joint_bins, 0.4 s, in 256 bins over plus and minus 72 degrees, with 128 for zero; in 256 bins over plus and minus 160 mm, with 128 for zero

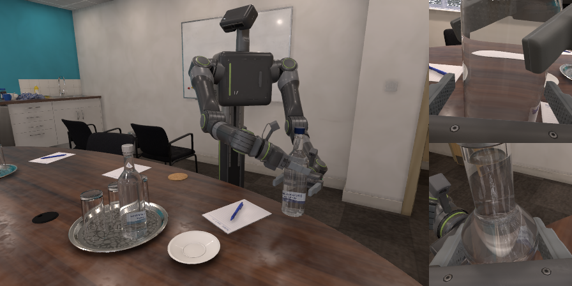R joints 49 5 43 72 -73 98, 697 -9 204, 17 90 -41, 98 -19 0, 74. L joints 39 -5 32 111 -45 61, 706 -39 140, 60 -80 -1, -80 -60 0, 110. Torso joints 750. Camera 1416 -462 481, -95 22 -24, 22 97 0

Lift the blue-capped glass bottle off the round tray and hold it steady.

128 128 128 128 128 128 149 128 128 129 127 128 129 162 128
